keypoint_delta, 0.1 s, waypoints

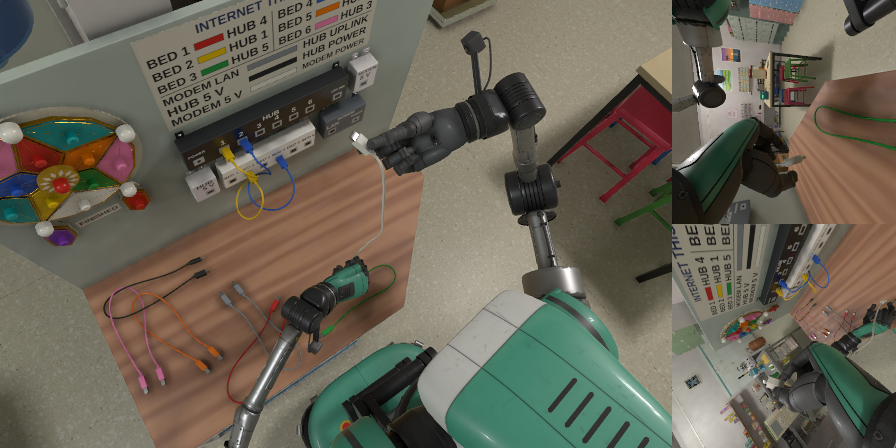R 96 503 334, -81 -28 -51, -43 88 20, 0, tips 16 36 125, 16 58 126, 7 45 62, -10 43 56, -22 42 51. L 123 974 301, 3 69 72, -99 10 -6, 18, tips 15 -24 125, 15 -70 126, 7 -44 74, -10 -40 66, -21 -39 60. Base. Camera 1099, 9 92 39, 100 -9 0

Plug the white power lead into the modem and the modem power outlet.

R500500500498504500502496498t502515495i503485494m500500501r500500500l500500500 L500503503510499501492501500t500494500i501508500m500500500r500500499l500500498 B500500500
